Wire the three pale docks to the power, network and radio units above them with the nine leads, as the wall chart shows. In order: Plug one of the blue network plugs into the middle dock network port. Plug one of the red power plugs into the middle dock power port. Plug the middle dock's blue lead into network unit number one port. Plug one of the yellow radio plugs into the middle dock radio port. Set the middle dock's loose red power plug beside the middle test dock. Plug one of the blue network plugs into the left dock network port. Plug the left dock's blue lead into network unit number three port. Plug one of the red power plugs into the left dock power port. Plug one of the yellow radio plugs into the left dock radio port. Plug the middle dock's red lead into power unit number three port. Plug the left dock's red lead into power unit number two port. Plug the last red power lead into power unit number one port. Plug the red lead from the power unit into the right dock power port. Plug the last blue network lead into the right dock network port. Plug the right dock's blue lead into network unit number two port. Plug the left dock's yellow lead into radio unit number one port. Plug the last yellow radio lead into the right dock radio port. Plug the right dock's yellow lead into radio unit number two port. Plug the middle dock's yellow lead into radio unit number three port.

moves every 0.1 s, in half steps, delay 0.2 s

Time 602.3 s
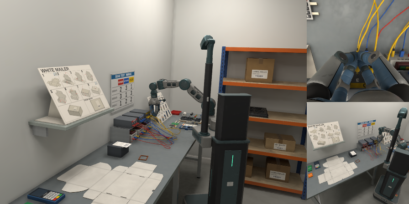C511 R503637818507600498410505457000t500493660i509500660m500508660r491500660e566563797

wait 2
R497504500
R494508502500498500500
R492506503
R492500503
R492496503
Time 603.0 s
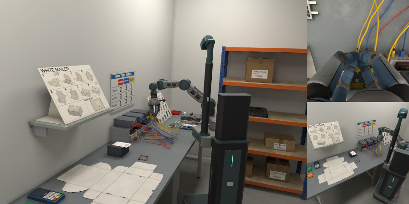C511 R502638818507600498410505456000t500493660i509500660m500508660r491500660e566564797

R492494503
hold
hold
hold
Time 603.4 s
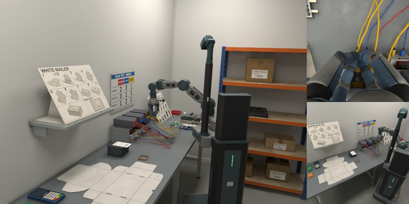C511 R501638819507600497410506456000t500493660i509500660m500508660r491500660e564565798

hold
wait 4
R494496502502500503500
R492494503502500506500
R490492503503500510500
